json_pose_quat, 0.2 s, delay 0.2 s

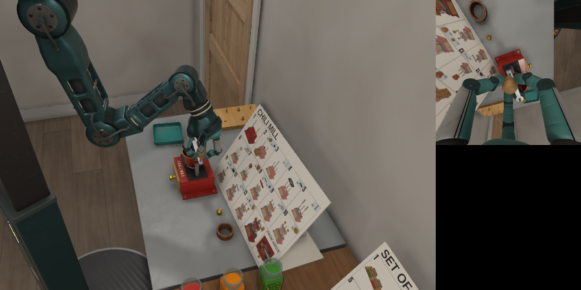R 329 -221 216, 5 14 -99, -23 97 12, 21, tips 0 -16 152, 17 10 152, -17 10 151. Base. Camera -244 -868 1025, 52 53 -67, 73 -68 3
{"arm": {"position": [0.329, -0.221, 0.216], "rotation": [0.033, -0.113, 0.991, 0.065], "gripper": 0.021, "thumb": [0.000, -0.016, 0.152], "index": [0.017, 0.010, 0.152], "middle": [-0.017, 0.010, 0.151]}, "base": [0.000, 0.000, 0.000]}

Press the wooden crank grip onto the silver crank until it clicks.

{"arm": {"position": [0.329, -0.220, 0.212], "rotation": [0.034, -0.113, 0.991, 0.065], "gripper": 0.006, "thumb": [0.001, 0.005, 0.140], "index": [-0.014, -0.008, 0.129], "middle": [0.011, 0.000, 0.135]}}
